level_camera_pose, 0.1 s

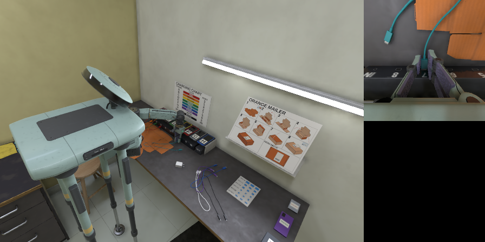R 44 1014 1253, -1 100 -1, -71 0 70, 15. Base. Camera 1808, 4 55 84, 100 -8 0
R511753563499600499429500570015 B500500500

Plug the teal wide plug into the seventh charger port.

R513753565500600500429500570000
